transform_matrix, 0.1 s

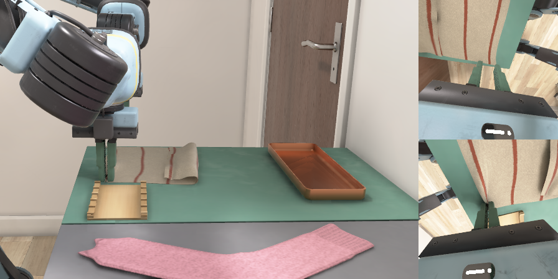R 306 -104 13, 1 0 -100, 100 -4 1, 4. L 309 110 47, 0 0 -100, -100 4 0, 26. Base. Camera 385 -1066 339, 11 96 -26, 99 -10 4
right matrix: 0.038 0.999 0.007 0.306 0.999 -0.038 0.001 -0.104 0.001 0.007 -1.000 0.013; gripper: 0.004
left matrix: -0.044 -0.999 -0.001 0.309 -0.999 0.044 -0.004 0.110 0.004 0.001 -1.000 0.047; gripper: 0.026
base: 0.000 0.000 0.000

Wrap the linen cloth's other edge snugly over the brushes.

right matrix: 0.039 0.999 0.006 0.306 0.999 -0.039 -0.001 -0.105 -0.001 0.006 -1.000 0.010; gripper: 0.006
left matrix: -0.044 -0.999 -0.003 0.309 -0.999 0.044 -0.003 0.110 0.003 0.003 -1.000 0.048
